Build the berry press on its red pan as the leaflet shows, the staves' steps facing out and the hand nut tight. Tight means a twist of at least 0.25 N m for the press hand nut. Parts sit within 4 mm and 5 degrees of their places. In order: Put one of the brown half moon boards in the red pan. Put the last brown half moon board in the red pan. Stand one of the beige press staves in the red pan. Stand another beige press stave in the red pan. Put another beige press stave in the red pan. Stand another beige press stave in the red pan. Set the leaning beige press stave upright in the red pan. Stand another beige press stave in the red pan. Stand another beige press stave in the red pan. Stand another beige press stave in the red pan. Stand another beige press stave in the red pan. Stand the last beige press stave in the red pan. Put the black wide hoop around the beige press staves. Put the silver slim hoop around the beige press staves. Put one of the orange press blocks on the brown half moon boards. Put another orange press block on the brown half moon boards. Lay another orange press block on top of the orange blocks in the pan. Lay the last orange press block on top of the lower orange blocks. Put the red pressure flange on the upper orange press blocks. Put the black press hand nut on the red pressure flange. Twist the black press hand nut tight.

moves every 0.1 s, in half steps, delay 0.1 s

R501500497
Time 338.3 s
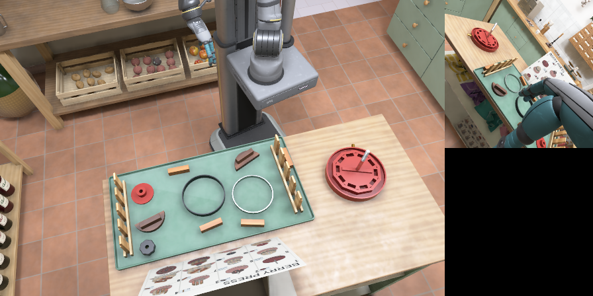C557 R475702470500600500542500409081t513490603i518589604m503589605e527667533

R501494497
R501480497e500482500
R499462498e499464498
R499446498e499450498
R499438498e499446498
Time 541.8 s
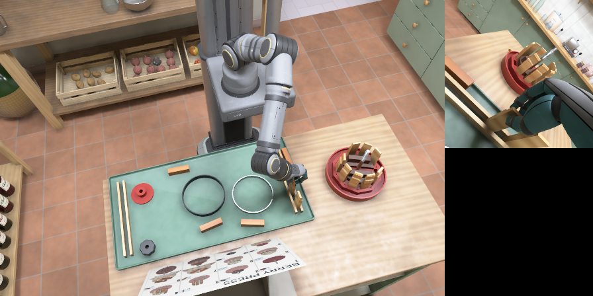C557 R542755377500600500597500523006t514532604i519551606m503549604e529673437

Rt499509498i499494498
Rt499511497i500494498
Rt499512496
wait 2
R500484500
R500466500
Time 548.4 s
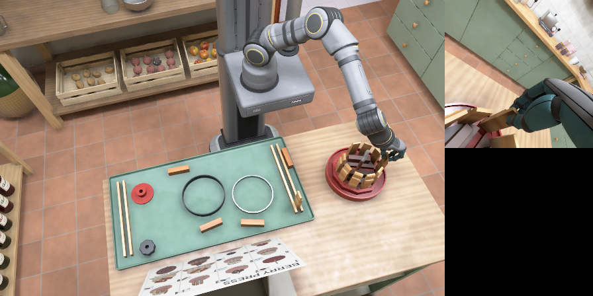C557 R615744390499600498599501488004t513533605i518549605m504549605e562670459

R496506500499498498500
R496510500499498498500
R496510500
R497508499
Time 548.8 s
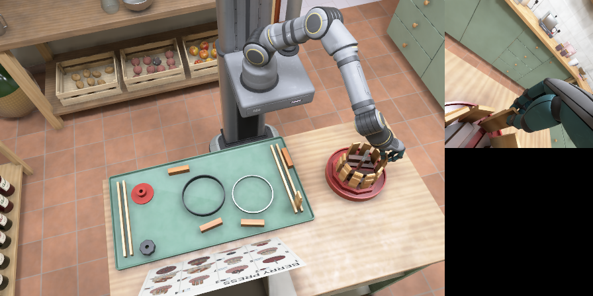C557 R614745390500600497599500490004t513533605i518549605m504549605e562669459

hold
hold
hold
R498500501500502500500
hold
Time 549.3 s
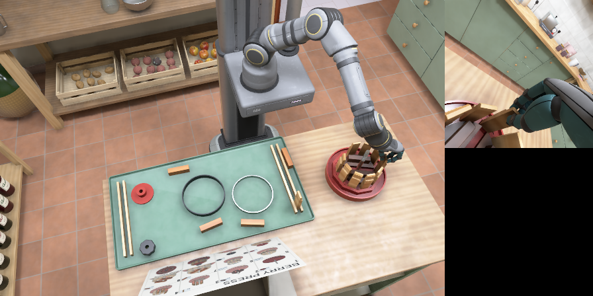C557 R614746390500600496599499490004t513533605i518549605m504549605e562670459

R498504501
R497510499500502500500
R497518499
R497522499
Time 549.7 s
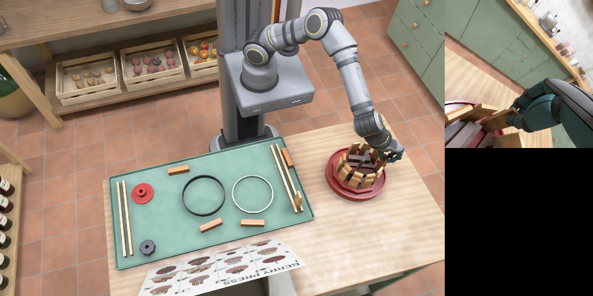C557 R614747390500600496599499489004t513533605i518549605m504549605e562670459

R498526501
R498526501
hold
R497510499
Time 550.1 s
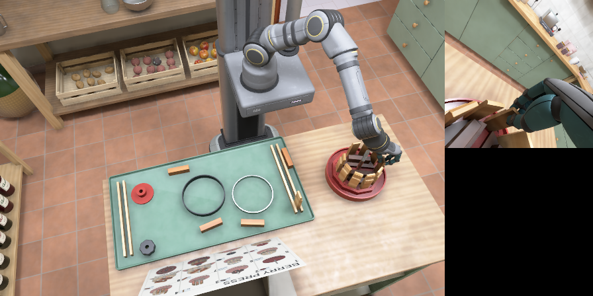C557 R614751390500600497599500488004t513533605i518549605m504549605e563671458

R497504499
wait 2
Rt499502499i500497499m500498499
Rt499500500i500500501m500499500
Rt500499500i500501500m500501500
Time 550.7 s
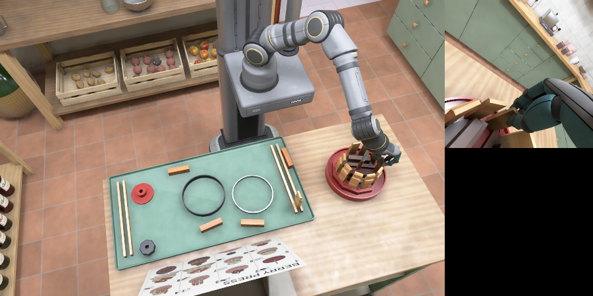C557 R614751390500600496599499488005t512532605i519549605m504549605e563671458

Ri500502500m500502500
Rt501499500i500503500m500503500
R500496500t500498500i500503500m500503500
R500482500t500490500i500508500m500508500
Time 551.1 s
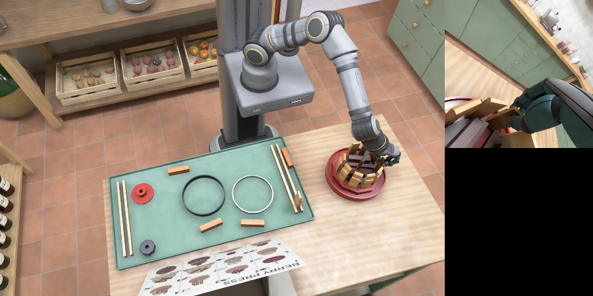C557 R614752390500600497599500488009t513531605i519552606m504551605e563671458

R497462499i501507500m501507500
R496436500t500492499i501504500m501504500
R494414500
R489396504500502500500e478466528
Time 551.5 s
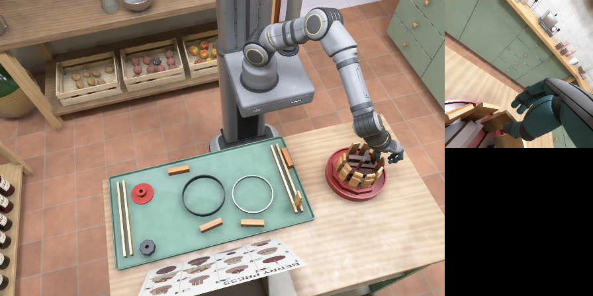C557 R614745390500600496599500488025t512521605i520559606m505558605e562670459

R478388509500508500500e471460537
R452398520502516499500e457446549
R427418532502524499500e437436558
R400456540504534499500e420432565
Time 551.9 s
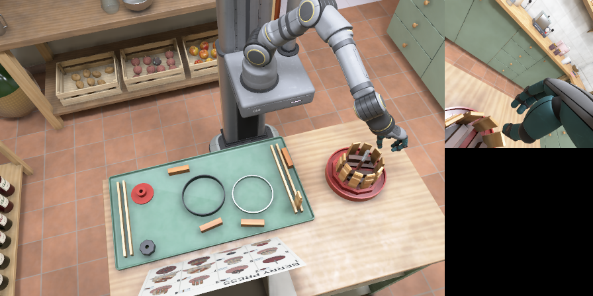C557 R610729392500600496599499483026t512520604i520559606m505558605e557663464

R387490545504540500500
R385514542506546500500
R393526534506548500500
R404528524504548500500
